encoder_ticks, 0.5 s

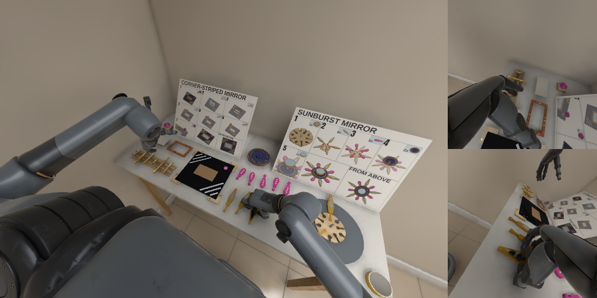R joints 16 29 -55 120 41 -62 -17, 374 67 2, 2 7 -100, 13 99 8, 13, tips 17 26 108, 26 67 109, 6 44 75, -13 41 66. L joints -41 63 40 127 -135 88 -28, 375 510 164, 70 7 -71, 53 -72 45, 96, tips 17 13 122, 29 -106 123, 6 -107 125, -18 -107 121. Torso joints 638. Base. Camera 117 43 612, 57 36 -74, 54 -84 0
2230,2379,1421,3413,2516,1341,1853,13,17,26,108,26,67,109,6,44,75,-13,41,66,1578,2765,2507,3498,511,3048,1734,96,17,13,122,29,-106,123,6,-107,125,-18,-107,121,638,0,0,2048

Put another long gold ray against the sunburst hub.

2230,2379,1421,3413,2517,1341,1853,7,17,26,107,25,60,108,6,43,74,-13,41,66,1579,2765,2507,3498,511,3048,1734,96,17,13,122,29,-106,124,6,-107,125,-18,-107,121,638,0,0,2048
